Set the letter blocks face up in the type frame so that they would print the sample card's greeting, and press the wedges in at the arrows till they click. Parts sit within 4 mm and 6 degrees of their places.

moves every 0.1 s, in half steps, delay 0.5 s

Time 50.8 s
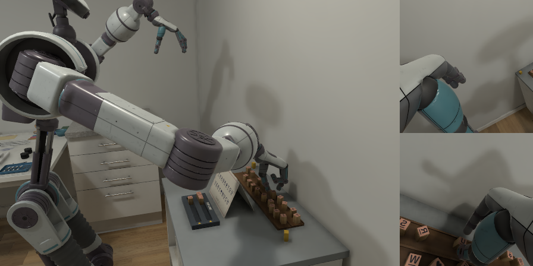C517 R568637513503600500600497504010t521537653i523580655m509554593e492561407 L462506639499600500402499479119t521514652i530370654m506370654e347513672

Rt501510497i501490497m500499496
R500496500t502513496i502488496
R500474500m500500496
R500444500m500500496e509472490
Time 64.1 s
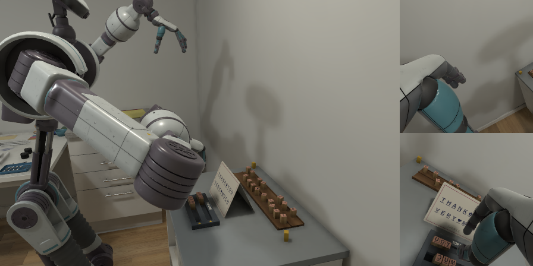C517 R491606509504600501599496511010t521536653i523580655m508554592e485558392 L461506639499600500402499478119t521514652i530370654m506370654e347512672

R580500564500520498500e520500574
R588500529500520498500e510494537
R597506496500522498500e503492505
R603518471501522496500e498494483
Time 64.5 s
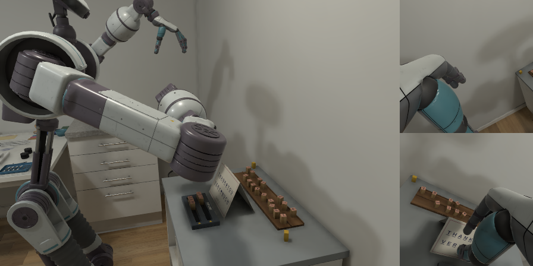C517 R504599531503600500600497497010t521536653i523580655m508554592e497559419 L462506639499600500402499478119t521514652i530370654m506370654e347512672

R605540457500520498500e492504472
R600574449502518499500e487518466
R593600446502518499500e481530467
R575616444501514496500e476538470
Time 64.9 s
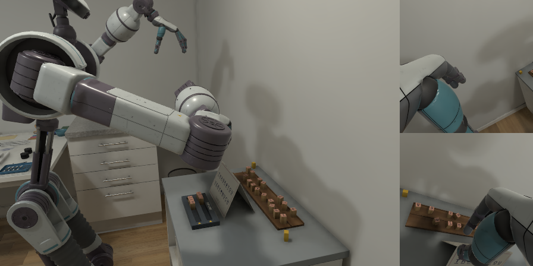C517 R522599538502600499598497482010t521536653i523580655m508554593e500558429 L461506639499600500402499478119t521514652i530370654m506370654e347512672

R557608450501510496500e477534474
R534588461e481528477
R515562471
R506528483
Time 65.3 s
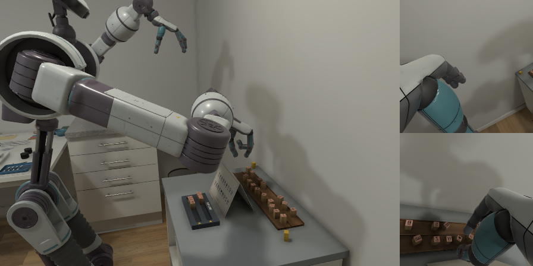C517 R542613529502600499595498468010t521536653i523580655m508554593e498561424 L461507639499600500402499479119t521514652i530370654m506370654e347513672

R501510494
hold
hold
hold
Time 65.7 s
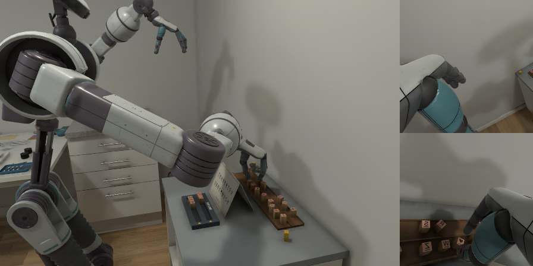C517 R551631521502600499593497464010t521537653i523580655m508554593e494567420 L462506639499600500402499479119t521514652i530370654m506370654e347513672

R505502497
R507504496
R509512496
R507520496
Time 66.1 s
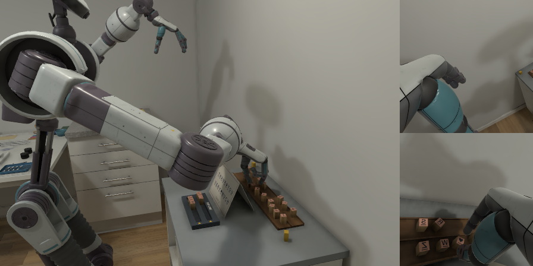C517 R551632520503600499593497464010t521537653i523580655m508554593e494568419 L461506639499600500402499479119t521514652i530370654m506370654e347513672

R505526497
R502526499i500498500
R500520500t500504500i500495500
R500516500
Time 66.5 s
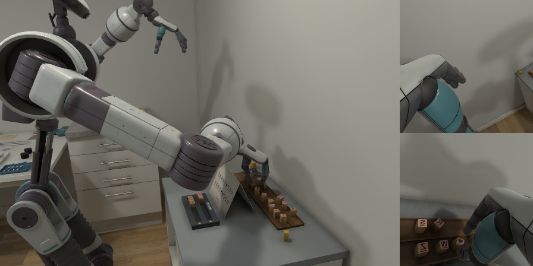C517 R552633520503600499593497464010t521537653i523580655m508554593e493568419 L461506639499600500402499479119t521514652i530370654m506370654e347513672

Ri500495500
Rt500503500i501495500
Rt500501500i500497499
Rt501505499i501494498m500500497
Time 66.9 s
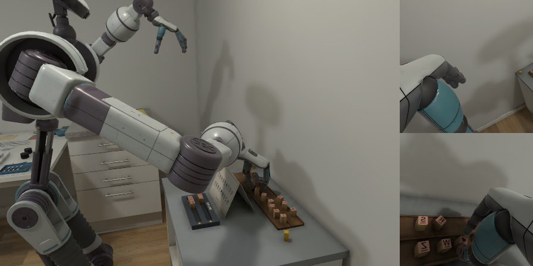C517 R553638519503600499593497464009t521537653i523579655m508554593e492570419 L462506639499600500402499479119t521514652i530370654m506370654e347513672

R500496500t501510497i501490496m500499496
R500474500t501511497e508484500
R500444500t501512497i502489497m500500496e514472495
R494404499m500500496e515458487
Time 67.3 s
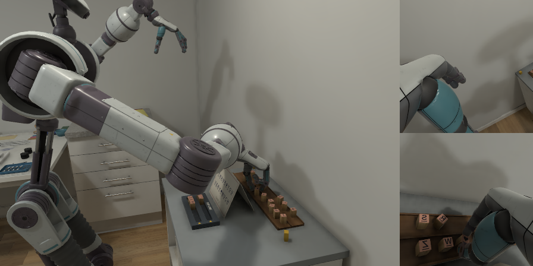C517 R553639519503600499593497464005t521539653i524575655m508554593e492571419 L461506639499600500402499479119t521514652i530370654m506370654e347513672

R481378494500496500500m500500496e516450477
R455360481500490500500m500500496e510442455
R424368466500482502500e500444436
R396394453500476502500t502511497m500500496e488454421
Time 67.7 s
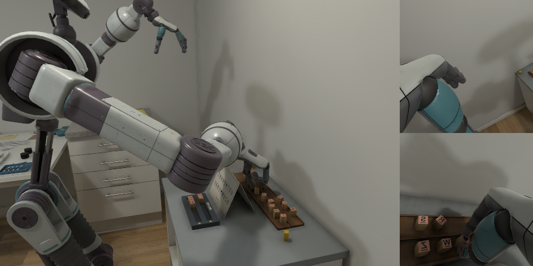C517 R553634519504600499593496464003t521540653i524573654m508554589e493568419 L462506639499600500402499479119t521514652i530370654m506370654e347513672

R377430445497472503500e473468412
R370480443497470503500m500500497e461488411
R370520443499470504500m500501497e449500410
R368568442499468504500e437518409
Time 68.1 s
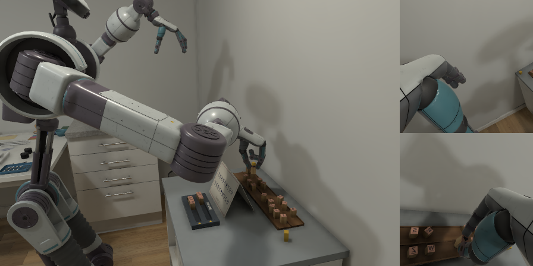C517 R544607516504600500596496471003t521541653i524574655m508554584e495557410 L462507639499600499402499479119t521514652i530370654m506370654e347513672

R371594445499470504500e430526414
R380612450499472504500e427534424
R397610456500476502500e433530437
R429594469501484502500
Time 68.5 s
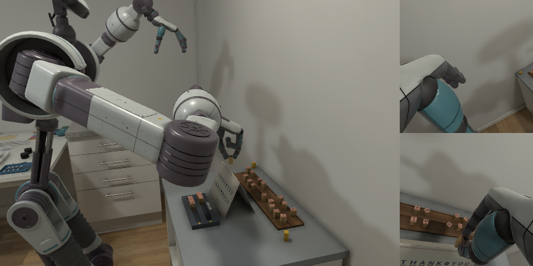C517 R518601505505600500600495492003t521541653i524574655m508554580e487553391 L461506639499600499402499479119t521514652i530370654m506370654e347513672

R463564483501492502500
R487534495
hold
hold
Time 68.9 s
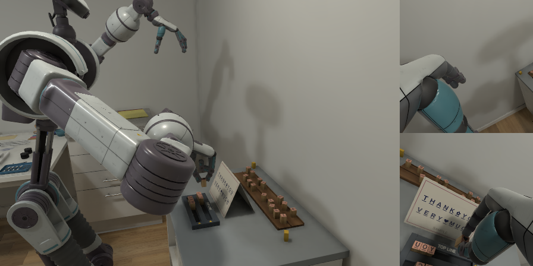C517 R493622494504600500599496512003t521541653i524574655m508555579e473560376 L461506639499600499402499479119t521514652i530370654m506370654e347513672

R500500500
hold
R500504498
R500510498
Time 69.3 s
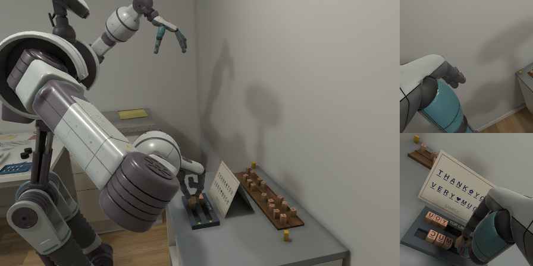C517 R488630492503600500599497515003t521541653i524574655m508555579e469562373 L461506639499600500402499479119t521514652i530370654m506370654e347513672

R500516500
R500520500500502500500
R500524502
R500526502
R500526502e503506507
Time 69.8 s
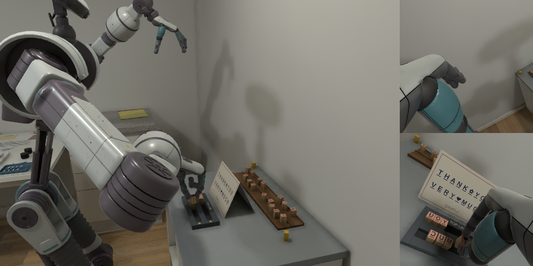C517 R489631492503600500599497515003t521541653i524574655m508555579e468562373 L461506639499600500402499479119t521514652i530370654m506370654e347513672

R500522502t502508498i501492498m500501500
R500516502t501503499i500497499m500501500
R500512500t500499500i500501500m500499500
Rm500499500
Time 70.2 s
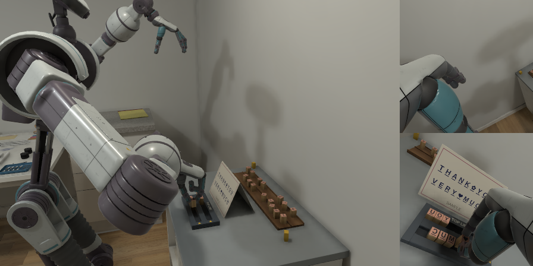C517 R488635492503600500599497514003t521541653i524574655m508555579e468565373 L461506639499600500402499479119t521514652i530370654m506370654e347513672

R500502500t500499500i500501500
Rt500499500
Rt500497500i500503500
Rt500496500i500504500
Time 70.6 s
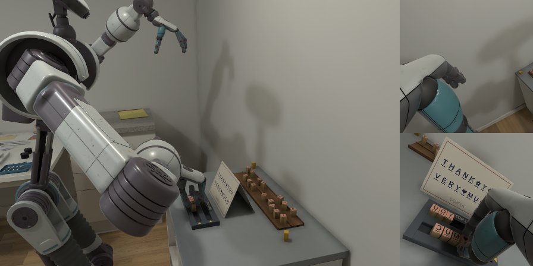C517 R488640493503600500599497514004t522540653i524574655m508556579e468566374 L462506639499600500402499479119t521514652i530370654m506370654e347513672

R500492500t500497500m500500501
R500468500t500499500i499502500m500499507
R502436500m500500507
R512396501500502500500m500500506e521458497
R529372501498506500500m500500503e535442500
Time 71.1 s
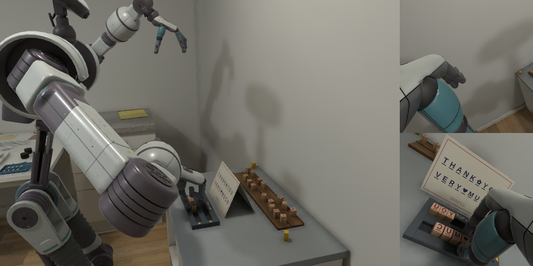C517 R489640493503600500599497514008t521537653i524577655m509555579e468566374 L461506639499600500402499479119t521514652i530370654m506370654e347513672

R562362500498512500500m500500503e539436507
R592376501498518500500m500500503e540440513
R619408499500522502500m500500503e538452521
R636444499500526502500m500500503e537470527
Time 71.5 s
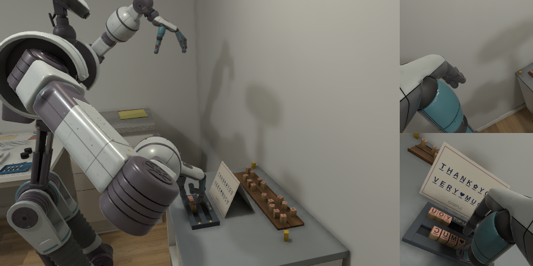C517 R489631493503600501599497514011t521536653i523580655m509554585e469562373 L461506639499600500402499479119t521514652i530370654m506370654e347513672

R642476498500528500500m500500503e533488534
R644494501499528498500m500500503e532496540
R642518498499526498500e531506544
R642540498501526496500m500501501e529516550
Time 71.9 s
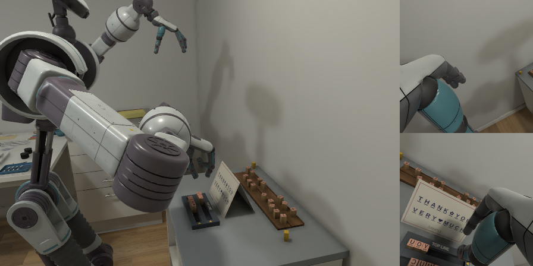C517 R503604493504600500600496505011t521536653i523580655m509554589e477549375 L461506639499600500402499478119t521514652i530370654m506370654e347512672

R642574498501528496500e526532557
R636596499499526496500e522540563
R613614498499522496500e518546562
R585612497499516496500e510546554
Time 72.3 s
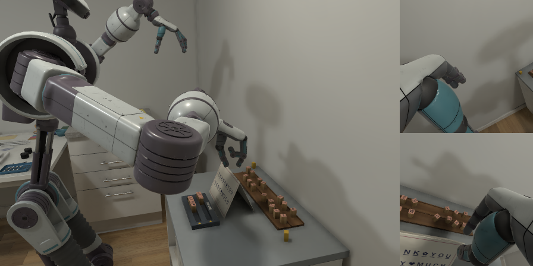C517 R532600492502600499599498485011t521536653i523580655m509554592e484548383 L462506639499600500402499478119t521514652i530370654m506370654e347512672

R549590499501510496500e502538535
R525558500
R505532497499502496500
R500510498
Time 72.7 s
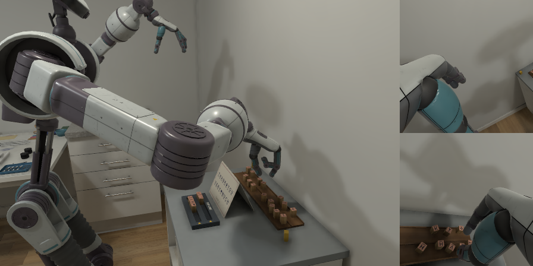C517 R561616492501600499594498467011t521536653i523580655m509555593e489555396 L461506639499600500402499478119t521514652i530370654m506370654e347513672

hold
hold
hold
R504502499
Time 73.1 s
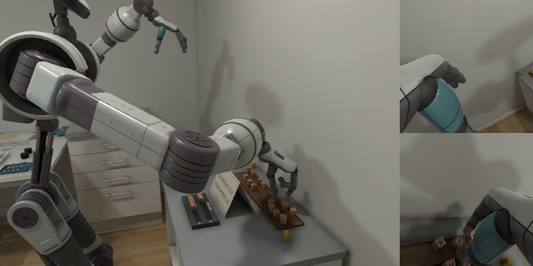C517 R571632491502600499592498461011t521536653i523580655m509555593e490561402 L462506639499600500402499479119t521514652i530370654m506370654e347513672

R507504497500498500500
R509512498
R509520496
R507526497
